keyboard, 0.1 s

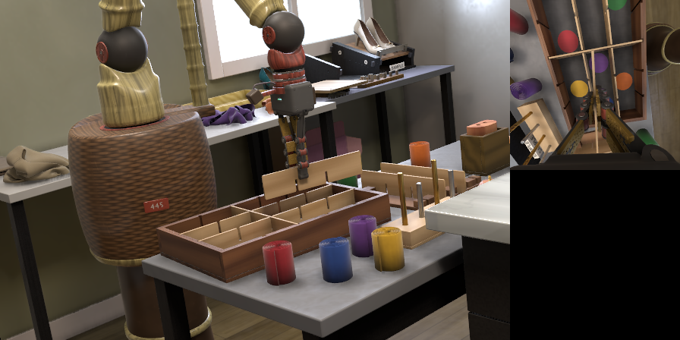R 42 370 1544, 0 100 0, -46 -1 89, 3. Camera 498, -3 23 97, 99 14 0

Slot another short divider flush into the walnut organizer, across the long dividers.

> a9 s3 e4 x3
